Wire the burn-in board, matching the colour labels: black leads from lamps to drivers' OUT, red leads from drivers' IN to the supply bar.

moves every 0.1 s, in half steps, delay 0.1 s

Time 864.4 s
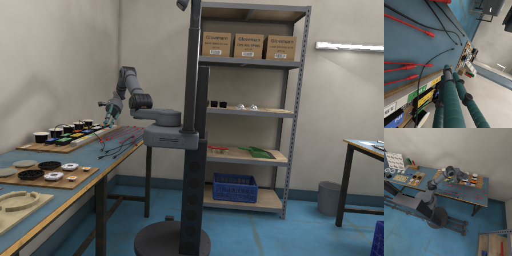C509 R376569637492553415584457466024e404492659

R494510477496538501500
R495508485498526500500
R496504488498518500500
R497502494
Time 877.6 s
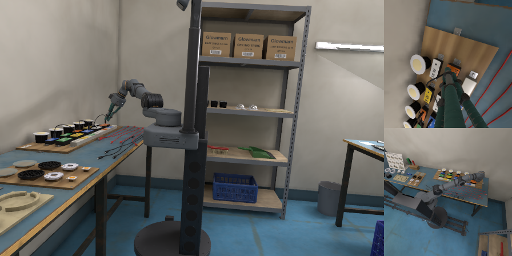C509 R342575746449586504548525584009e408516692

hold
R500508500
hold
hold
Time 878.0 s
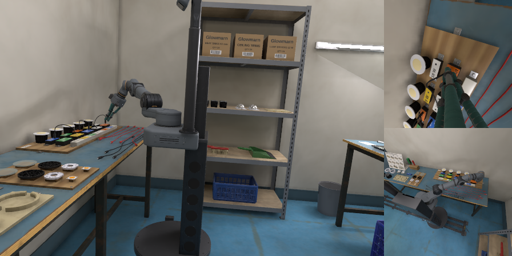C509 R342575746449586504548525584009e408516692

R500522500
R500536500
R500536500
hold
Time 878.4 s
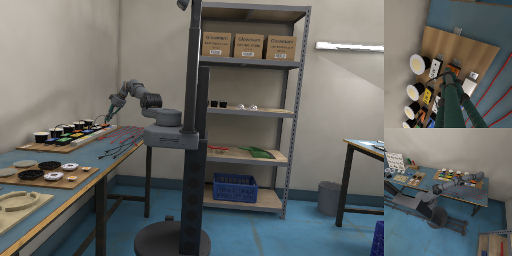C509 R342577746449586504548525584010e408517692

R500514500
R500502498
R500498498
hold
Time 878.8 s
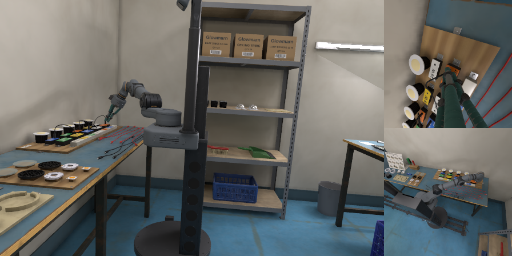C509 R342577746450586504548525584009e408516691

hold
R500498500500500500514
hold
hold
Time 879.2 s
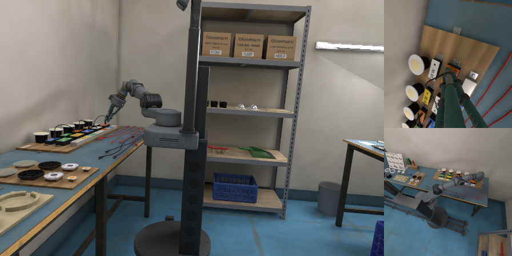C509 R342577746450587504549524584013e408516691

hold
hold
hold
R508488499
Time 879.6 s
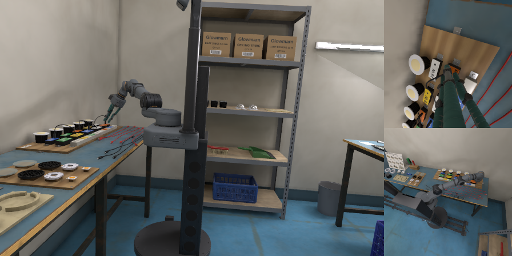C509 R342577746450587504549524584024e408516692

R521468494
R542442485
R563420475500500498500
R579414465499496492500
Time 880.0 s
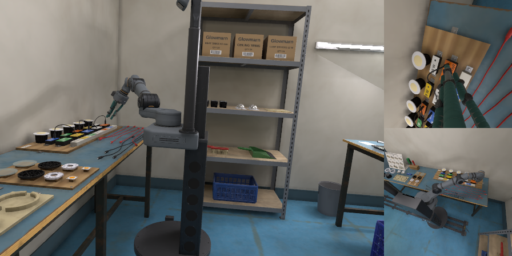C509 R351565743450586504549524584024e412503686

R590426453497490484500
R594446442498482476500
R592468432500474465500
R584488433501468459500
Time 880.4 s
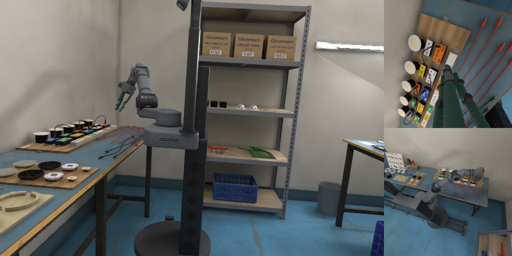C509 R371552731464593500541516590024e417486676

R569502440503464457500
R558512444505464457500
R546516446509464458500
R540518447512464460500
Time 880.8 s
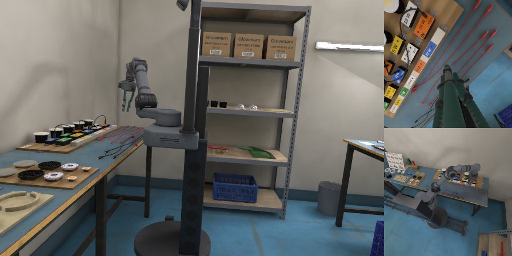C509 R384554718494600499519502598024e414479666

R538518449514464461500e470482426
R535520452518464463500
R528520451520464464500
R525520453522466464500
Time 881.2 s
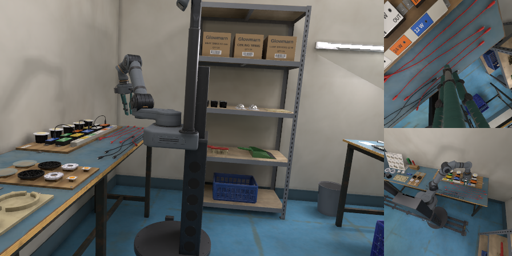C509 R391558707518597514491487599024e408474648

R521520456525466466500
R515520457527464469500
R513522457530464471500
R511522458532464472500
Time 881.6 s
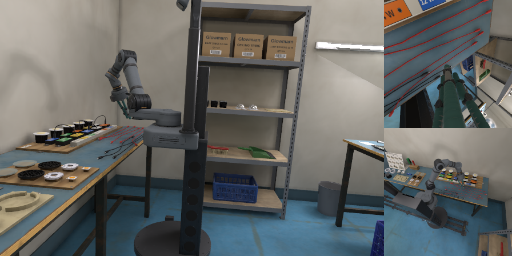C509 R396563698533586540462474589024e405471629

R509522456532464474500
R509522456533464478500
R511522456536464482500
R509522456532466485500
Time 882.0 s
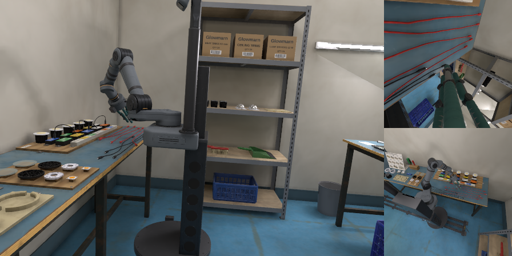C509 R399568689531566568435462566024e403473614

R506520463529472489500
R504516473523478492500
R503512481515484495500
R502506489510490496500
